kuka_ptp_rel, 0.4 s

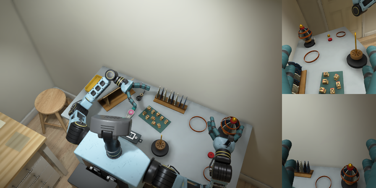R joints 18 45 60 140 -99 93 -78, 369 -389 458, 98 19 -9, 18 -98 -7, 112, tips 19 -66 131, 19 66 131, -19 66 131, -19 -66 131. L joints 39 38 -20 101 118 -81 21, 459 84 270, -10 -96 -25, -95 16 -26, 112, tips 19 66 131, 19 -66 131, -19 -66 131, -19 66 131. Torso joints 698. Base. Camera -239 -302 1366, 52 29 -80, 47 -88 -1

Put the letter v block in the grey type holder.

R: PTP_REL {A1 0.02, A2 0.00, A3 0.06, A4 0.01, A5 0.05, A6 0.05, A7 0.00}
L: PTP_REL {A1 -5.51, A2 3.03, A3 -0.85, A4 7.54, A5 -8.38, A6 11.14, A7 7.56}
L: GRIP(89.9)
L: SET_thumb({thumb_x 0.0, thumb_y -14.0, thumb_z 0.5})
L: SET_index({index_x 0.0, index_y 13.4, index_z 0.4})
L: SET_middle({middle_x 0.0, middle_y 13.4, middle_z 0.4})
L: SET_ring({ring_x 0.0, ring_y -13.4, ring_z 0.4})
